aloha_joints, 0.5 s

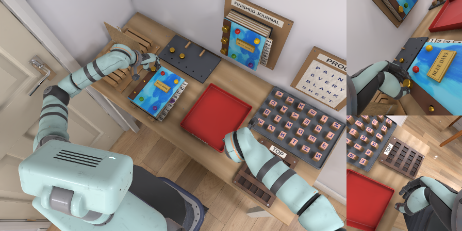R joints 104 79 -89 133 -102 82 -17, 391 -156 168, 28 65 -71, -28 -65 -70, 19, tips 12 24 104, 20 55 105, 5 56 105. L joints 39 57 -25 103 79 -81 42, 547 276 61, -1 0 -100, -95 33 1, 11, tips 6 -28 103, 24 -50 104, 4 -55 106. Torso joints 243. Base. Camera 163 -223 1029, 24 29 -92, 54 -83 -12
[0.687, 0.999, -0.434, 1.791, 1.371, -1.419, 0.725, 0.14, 0.006, -0.028, 0.103, 0.024, -0.050, 0.104, 0.004, -0.055, 0.106, 1.818, 1.380, -1.552, 2.316, -1.777, 1.427, -0.296, 0.24, 0.012, 0.024, 0.104, 0.020, 0.055, 0.105, 0.005, 0.056, 0.105, 0.243, 0.000, 0.000, 0.000]

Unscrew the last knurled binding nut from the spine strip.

[0.829, 0.786, -0.557, 1.801, 1.256, -2.319, 2.243, 0.00, 0.023, -0.066, 0.079, 0.017, -0.033, 0.095, 0.004, -0.030, 0.092, 1.819, 1.380, -1.552, 2.316, -1.777, 1.427, -0.296, 0.25, 0.012, 0.023, 0.104, 0.020, 0.056, 0.106, 0.005, 0.056, 0.105, 0.243, 0.000, 0.000, 0.000]
